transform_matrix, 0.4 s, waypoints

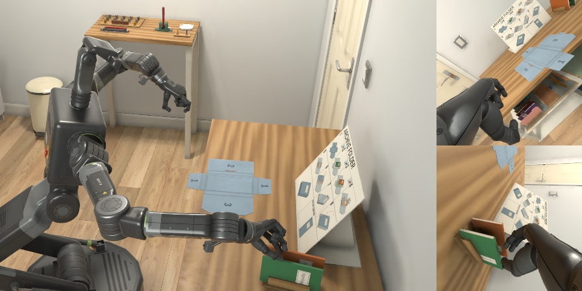R 536 -706 127, 63 -44 -64, 56 83 -2, 18, tips 15 30 124, 23 63 125, 6 63 125, -10 40 66, -21 39 59. L 456 116 151, 11 -7 -99, -81 57 -13, 35, tips 15 -13 111, 15 -81 112, 6 -44 74, -10 -40 66, -21 -39 60. Base. Camera 10 -1590 1098, 29 80 -53, 95 -32 5
right matrix: -0.539 0.561 0.627 0.536 0.346 0.827 -0.443 -0.706 -0.768 -0.022 -0.640 0.127; gripper: 0.018; thumb: 0.015 0.030 0.124; index: 0.023 0.063 0.125; middle: 0.006 0.063 0.125; ring: -0.010 0.040 0.066; little: -0.021 0.039 0.059
left matrix: -0.576 -0.810 0.114 0.456 -0.818 0.571 -0.073 0.116 -0.006 -0.135 -0.991 0.151; gripper: 0.035; thumb: 0.015 -0.013 0.111; index: 0.015 -0.081 0.112; middle: 0.006 -0.044 0.074; ring: -0.010 -0.040 0.066; little: -0.021 -0.039 0.060
base: 0.000 0.000 0.000

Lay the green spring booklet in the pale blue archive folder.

right matrix: -0.539 0.562 0.628 0.536 0.346 0.827 -0.443 -0.706 -0.768 -0.022 -0.640 0.127; gripper: 0.019; thumb: 0.015 0.029 0.124; index: 0.024 0.065 0.125; middle: 0.006 0.064 0.125; little: -0.021 0.039 0.060
left matrix: -0.574 -0.811 0.114 0.455 -0.819 0.569 -0.074 0.116 -0.005 -0.136 -0.991 0.152; middle: 0.006 -0.044 0.075
